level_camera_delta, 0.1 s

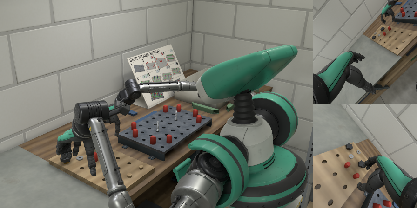R -189 676 1271, 0 100 1, -95 0 30, 54, tips 15 12 124, 23 81 126, 7 81 125, -10 41 66, -22 39 60. L -199 535 831, 0 100 0, 62 0 -78, 96, tips 15 12 123, 21 -106 124, 4 -106 125, -13 -107 122, -28 -104 102. Base. Camera 804, 0 40 92, 100 -1 0

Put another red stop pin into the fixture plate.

R463513468501496500500t500500500i500500500m500500500r500500500l500500500 L500500500500500500500 B500500500
